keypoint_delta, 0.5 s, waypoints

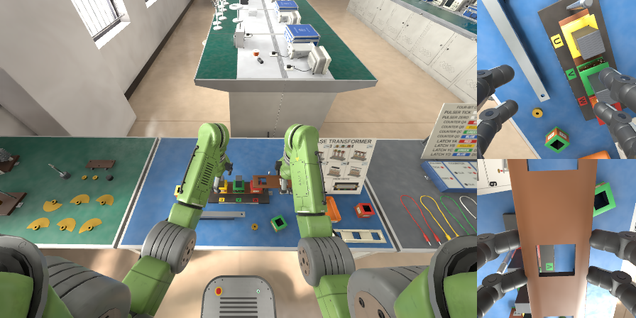R 179 623 364, -1 100 1, -1 1 -100, 52, tips 18 -34 138, 18 34 134, -18 34 134, -18 -34 133. L -75 635 385, 0 100 1, 43 -1 90, 75, tips 18 45 146, 18 -45 146, -18 -45 146, -18 45 147. Base. Head 0 52. Camera 1676, 0 79 61, 100 0 0

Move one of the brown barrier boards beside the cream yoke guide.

R658501436502501484502500513t500505499i500493498m500492498r500510497 L641546424534501479468500518t500501500i500500500m500500500r500501500 B500500500
